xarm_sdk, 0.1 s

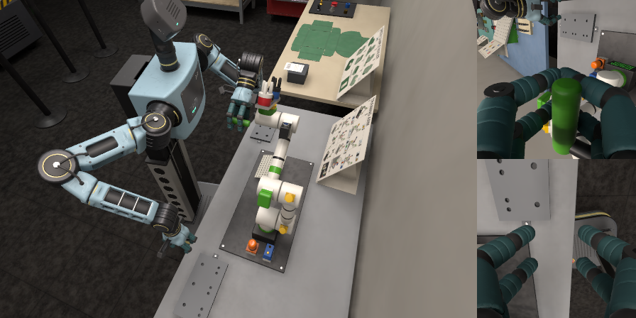R 160 -458 954, 0 0 -100, -99 17 0, 40, tips 19 -28 131, 19 28 131, -19 28 131, -19 -28 131. L 304 -124 1232, -13 -77 -63, 10 62 -78, 0, tips 18 8 130, 19 -2 128, -19 -2 129, -19 8 130. Base. Camera 486 -736 1896, -17 58 -80, 98 21 -6
right.set_servo_cartesian([160.3, -458.4, 954.4, -180.0, 0.2, -99.6])
right.set_gripper_position(302)
right.move_thumb(18.9, -27.6, 131.0)
right.move_index(18.6, 28.2, 131.2)
right.move_middle(-18.6, 28.5, 130.8)
right.move_ring(-18.6, -28.0, 130.7)
left.set_servo_cartesian([303.8, -124.1, 1231.9, -128.8, 0.0, 170.7])
left.set_gripper_position(0)
left.move_thumb(18.1, 7.9, 130.1)
left.move_index(18.6, -2.2, 127.6)
left.move_middle(-18.6, -2.0, 128.7)
left.move_ring(-18.6, 8.1, 130.4)
base.move(0.0, 0.0, 0.0)

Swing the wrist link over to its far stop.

right.set_servo_cartesian([159.5, -461.2, 952.8, -179.9, 0.5, -99.6])
right.set_gripper_position(303)
right.move_thumb(18.9, -27.5, 130.6)
right.move_index(18.6, 28.8, 131.2)
right.move_middle(-18.6, 28.2, 130.8)
right.move_ring(-18.6, -28.5, 130.7)
left.set_servo_cartesian([305.2, -109.3, 1273.4, -122.9, 0.1, 170.7])
left.move_thumb(18.1, -12.4, 119.1)
left.move_index(18.6, 18.0, 113.8)
left.move_middle(-18.6, 21.5, 112.6)
left.move_ring(-18.6, -20.3, 112.7)
